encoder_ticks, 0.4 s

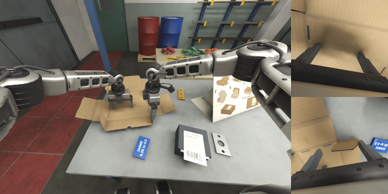R joints 94 25 -110 90 -79 73 -28, 443 -88 69, -10 3 -99, -99 0 10, 101. L joints 87 12 -113 63 -81 67 -132, 530 75 15, 1 0 -100, -4 -100 0, 104. Torso joints 398. Base. Head -8 44. Camera 118 -11 475, 72 -10 -69, -14 -99 0
3118,2333,795,3070,1145,2875,1725,101,3040,2185,759,2765,1122,2816,541,104,398,0,0,2048,1957,2548

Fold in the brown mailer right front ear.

3131,2321,803,3027,1130,2876,1696,100,3024,2170,747,2744,1118,2819,532,104,397,0,0,2048,1957,2547
